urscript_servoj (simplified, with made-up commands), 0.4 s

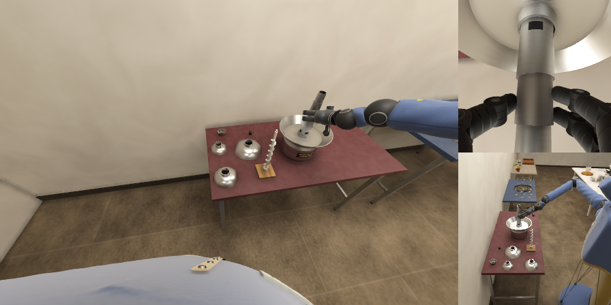R joints 104 52 -120 113 -21 -36 29, 935 -224 283, 83 21 -52, -24 97 2, 41, tips 0 -33 176, 15 30 177, -15 32 178. Torso joints 675. Base. Camera 133 15 769, 64 19 -74, 28 -96 -1
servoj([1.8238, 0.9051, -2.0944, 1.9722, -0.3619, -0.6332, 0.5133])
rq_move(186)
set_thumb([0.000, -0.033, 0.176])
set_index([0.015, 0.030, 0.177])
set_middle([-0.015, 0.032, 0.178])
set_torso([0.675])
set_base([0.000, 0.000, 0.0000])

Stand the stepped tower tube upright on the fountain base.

servoj([1.8169, 0.9051, -2.0913, 1.9714, -0.3590, -0.6372, 0.5078])
rq_move(211)
set_thumb([0.000, -0.011, 0.169])
set_index([0.015, 0.016, 0.173])
set_middle([-0.015, 0.013, 0.172])
set_base([0.000, 0.000, 0.0002])
